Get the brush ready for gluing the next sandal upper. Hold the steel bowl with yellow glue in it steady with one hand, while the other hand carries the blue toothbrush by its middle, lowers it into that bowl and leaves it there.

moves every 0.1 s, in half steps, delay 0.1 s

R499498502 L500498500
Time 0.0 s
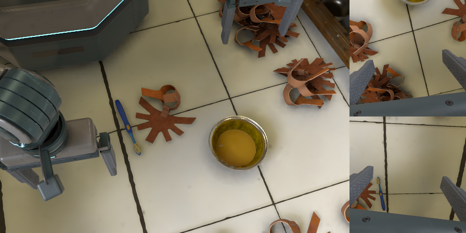C563 R456662302500600500402500483128e382596344 L548668388500600500402500483128e575599468

R499502502 L500502500
R500514500e504516502 L500512500e498518499
R500530500e504532502 L499528502e498534499
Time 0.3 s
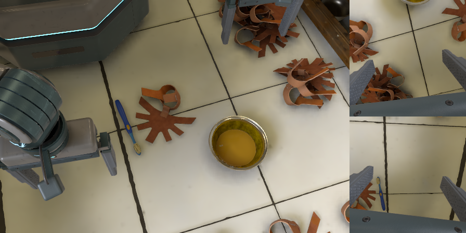C563 R456662302500600500402500483128e382596344 L548669388500600500402500483128e575599468

R498546499e504548502 L499546502e498550499
R497560501e504556502 L499560502e498558499
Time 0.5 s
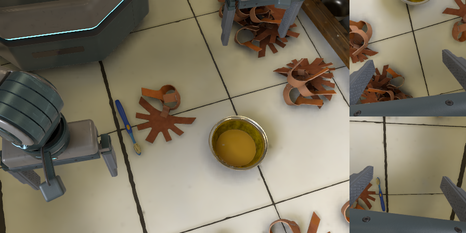C563 R456664302500600500402500483128e382599345 L548671388500600500402500483128e575601469

R499558502e502556501 L500558500e498560499
R499556502e502558501 L500556500e498560499
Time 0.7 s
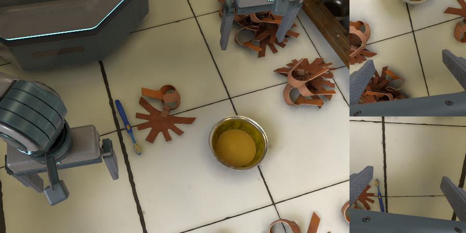C563 R456669302500600500402500483128e382603345 L548676388500600500402500483128e575605469

R500552500e502556501 L500554500e498558499
R498550499e502556501 L500552500e499556497
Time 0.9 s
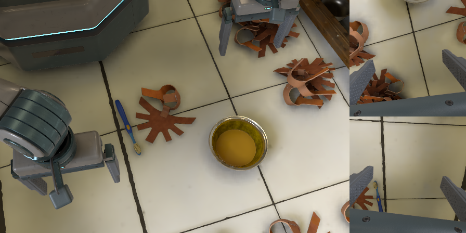C563 R456675302500600500402500483128e382608345 L548681388500600500402500483128e575610469

R500554500e504556502 L500552500e498558499
R499550502e502554501 L500548500e498556499
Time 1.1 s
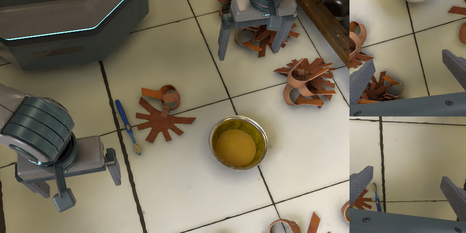C563 R456679302500600500402500483128e382613345 L548686388500600500402500483128e575615469

R499550502e502552501 L497548501e498554499
R500544500e502550501 L497544501e501550498
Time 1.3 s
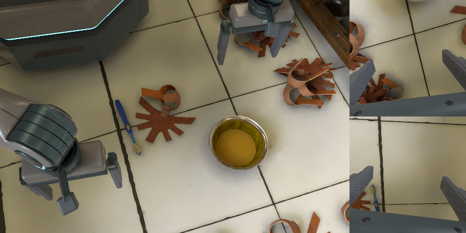C563 R456684302500600500402500483128e382617345 L548690388500600500402500483128e575620469

R500534500e501546498 L499534502e501546498
R500518500 L500518500
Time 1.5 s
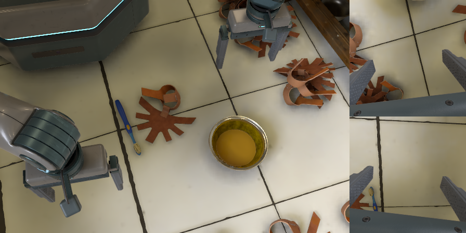C563 R456688302500600500402500483128e382622345 L548695388500600500402500483128e575624469

hold
hold
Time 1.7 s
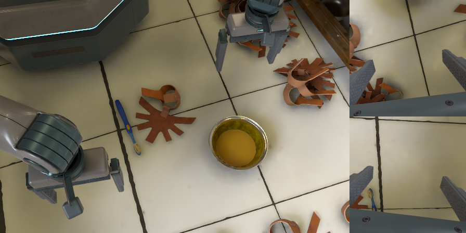C563 R456691302500600500402500483128e382625344 L548697388500600500402500483128e575627469

hold
hold
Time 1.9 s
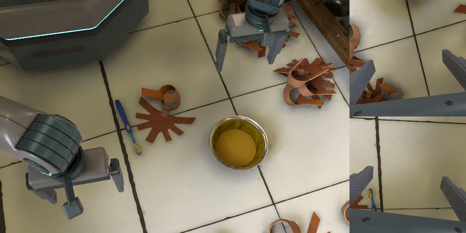C563 R456690302500600500402500483128e382625344 L548697388500600500402500483128e575627468

R506500505499498497485 L488500496496498498485
R515500510496496494469 L472502493495498497470
R529502519494494490500 L447506485488496496500
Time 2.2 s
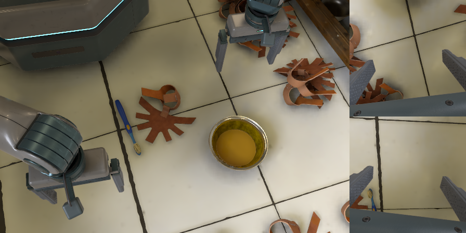C563 R456691302500600500402500482117e382625344 L548697388500600500402500482117e575628468

R543504526493492487485 L424510478484494496485
R561508535490488484500 L403512469479492494500
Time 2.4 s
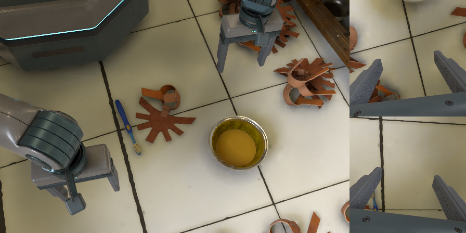C563 R458691303503600499402502481097e381626344 L544698387501600497402500481098e575630468

R574510544488486479485 L388514464477490493485
R583510548486484475500 L380516462475490492500
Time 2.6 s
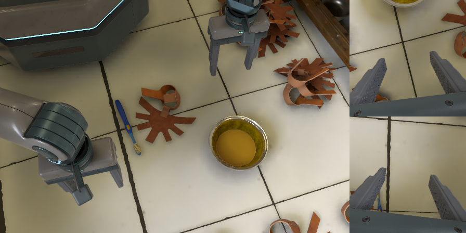C563 R463691306507600496403506478082e381628345 L536699385503600492402501479083e573635466

R587510550485482472484 L377518460472488493485
R591512550485482472500e506544519 L377518460472488493500
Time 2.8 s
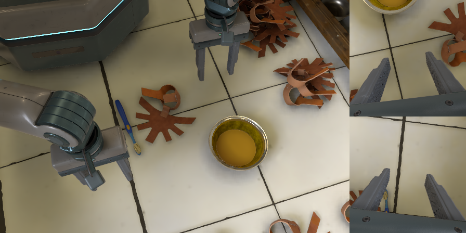C563 R469693310514599493404511473067e381630346 L526700381506599485403502476068e569644462

R591512550485482472485e512546521 L377520460472488493485
R593514551485482472500 L378522459472490493500
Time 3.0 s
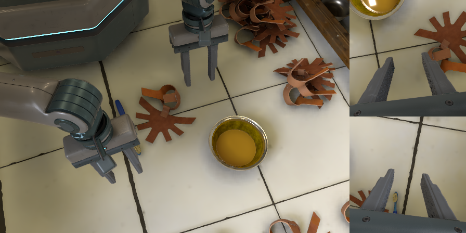C563 R477694314522597489407517467051e381634347 L516702378509597477404502472053e563653457

R592514548485482472500 L378524459472490493500
R593518547485480472500 L378526457472490493500
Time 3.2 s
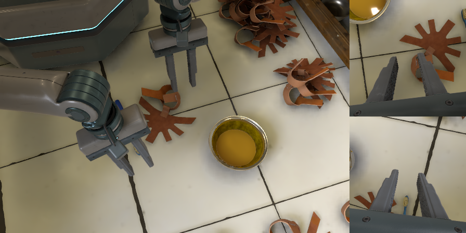C563 R485695318530594486411523462036e383637349 L506704375512595470405502469038e556663452

R594518545485480472500 L381528456474490494500
R593522542484482474500 L384534455475490492500
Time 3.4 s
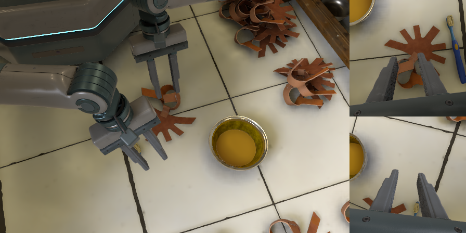C563 R493697322538591484415528456036e384640351 L495707371515592463406501466038e546672447

R592522539483482471500e525548535 L388542455479492494500
R592528535485482472500e529548539 L403550458485494495500
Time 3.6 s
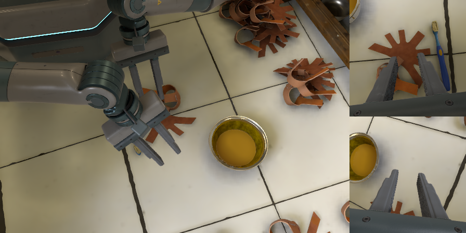C563 R501699326546587483420532450036e386643353 L485710367518588457407501463038e536680443

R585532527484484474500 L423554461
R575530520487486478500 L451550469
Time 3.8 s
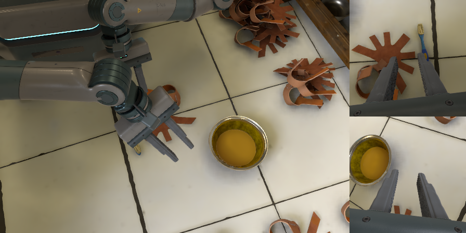C563 R509701329554582481425536444036e389648356 L476714363521586453408501461038e527685441

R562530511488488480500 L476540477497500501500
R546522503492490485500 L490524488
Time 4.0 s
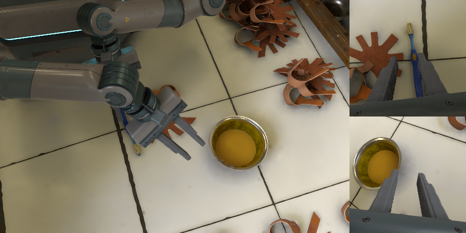C563 R516704331560578481431538439036e392651359 L471719360522585452408501460038e522688439

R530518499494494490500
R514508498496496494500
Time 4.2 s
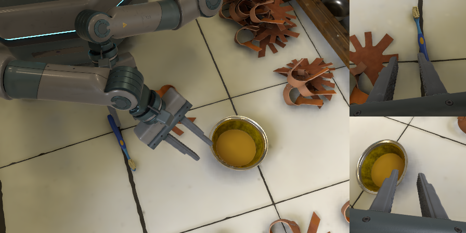C563 R520707332564574481435540436036e394652361 L470721359521585452408500460038e521688439

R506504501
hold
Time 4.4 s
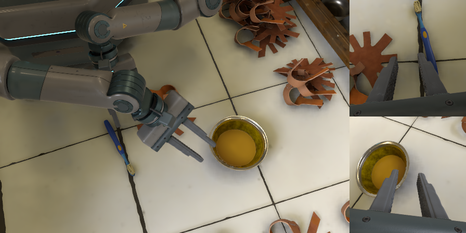C563 R522708332566572481436540434036e395653362 L470722359521585451408500461038e521689440

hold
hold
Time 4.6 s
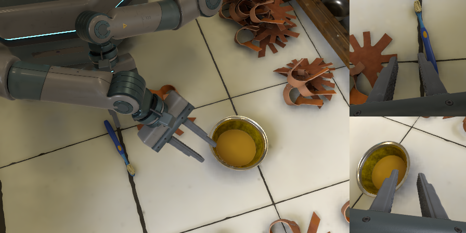C563 R522708332567572481437541434036e395653362 L470722359521585451408500461038e521688440

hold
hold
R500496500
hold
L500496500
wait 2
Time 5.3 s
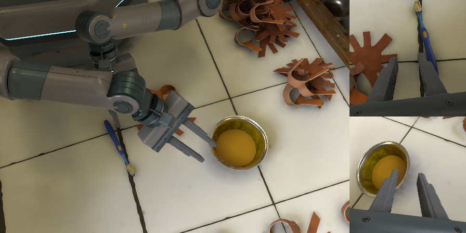C563 R522708332567572481437541434036e395653362 L470722359521585451408500461038e521688440

R505500498 L496498491496500498500
R511506496 L492498480493500496500
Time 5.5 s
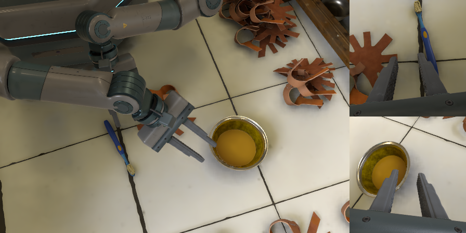C563 R522708332567572481437541434036e395653362 L470722359521585451408500461038e521688440

R519516494500498500500 L487496464487502494500
R527524491 L483496449481502493500e485502477
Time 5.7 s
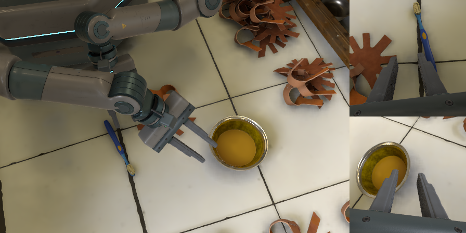C563 R523708331567572481437541434036e396653363 L470722357522584450408500461038e520689439

R533532488502498501500 L480498434476502490500e481502475
R537534489502496501500 L478502428472502488500e477504475
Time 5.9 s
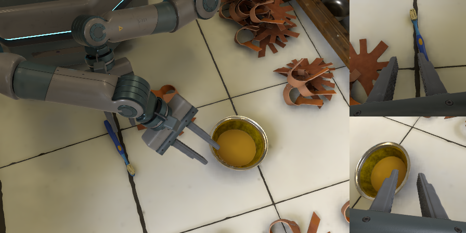C563 R525711331567572481437541434036e398652364 L468721353523581446408500461038e519689437

R531532491 L480514441479504492500
R526526493 L489526459487502496500
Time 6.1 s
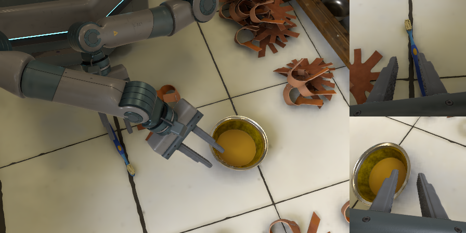C563 R528714330567573483438541433036e403652366 L466722347525576440408500461038e517689435

R521520495 L498530477
R515514496 L501526489
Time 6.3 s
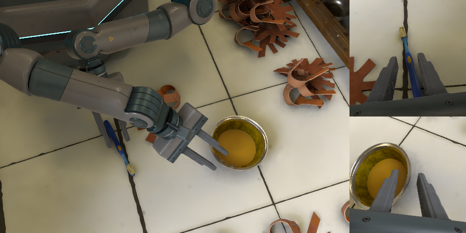C563 R531716329567573483438541433036e407651368 L465724343526573436407500462038e515690434

L502516496
L501506498
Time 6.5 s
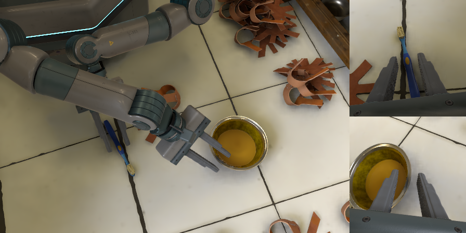C563 R532718329567573483438541433036e410650370 L465726342526572436407500462038e515690435

hold
R500498500500500500464 L500498500500500500462
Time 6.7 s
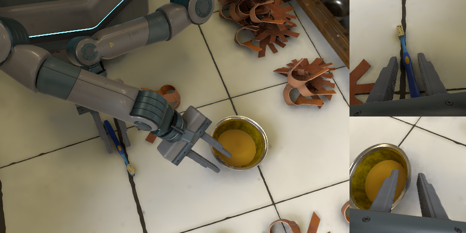C563 R533719328567573483438541433036e411650370 L465728342526572436407500462038e515690435

hold
hold
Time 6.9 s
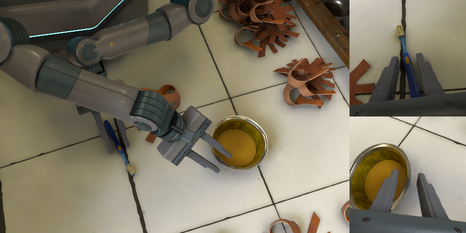C563 R533719328567573483438541433036e411650370 L465728342526572436407500462018e515690435

hold
hold
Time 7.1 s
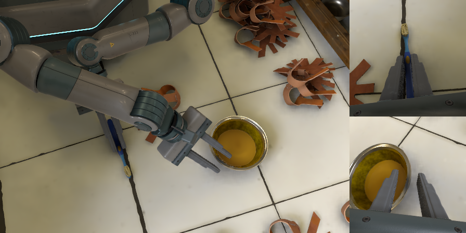C563 R533719328567573483438541433036e411650370 L465728342526572436407500462014e515690435

hold
hold
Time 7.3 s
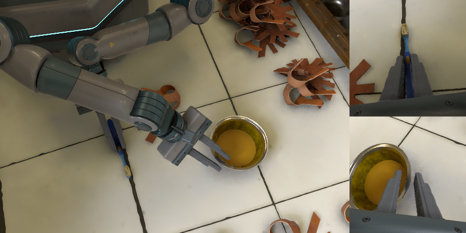C563 R533719328567573483438541433011e411650370 L465728342526572436407500462014e515690435

hold
hold
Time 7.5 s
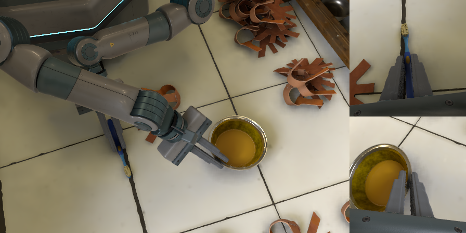C563 R533719328567573483438541433010e411650370 L465728342526572436407500462014e515690435

hold
L504488506
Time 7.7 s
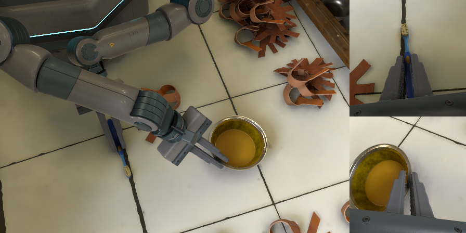C563 R533719328567573484438541433010e411650370 L465728342526572436407500462014e515690435

L509474513
L521456526503502499500
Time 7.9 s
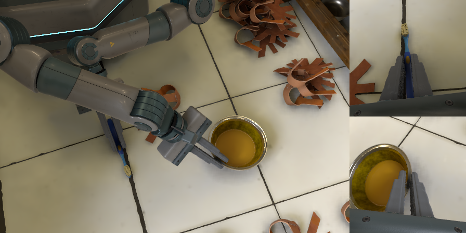C563 R533719328567573484438541433010e411650370 L466727342526572436407500462014e515690435

L533442537504504500500e545480509
L552432548509510500500e572466514
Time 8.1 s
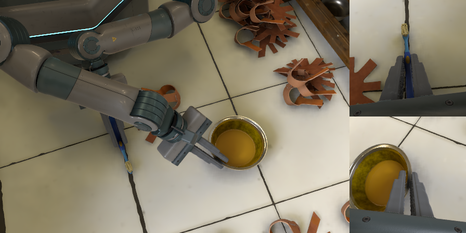C563 R533719328567573484438541433010e411650370 L467723344526572436407500463014e517690436

L569428555513514502500e595452521
L585434558515518501500e612438531
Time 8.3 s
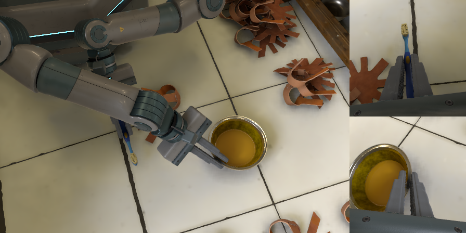C563 R533719328567573484438541433010e411650370 L472717349523574437406500466014e522687437

L597442557518520500500e622422539
L605452555518520500500e628408548
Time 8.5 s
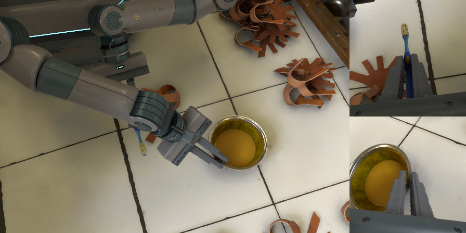C563 R533719328567573484438541433010e411650370 L479712354520577439404501471014e531682439

L610460553520520501500
L614468550519522503500
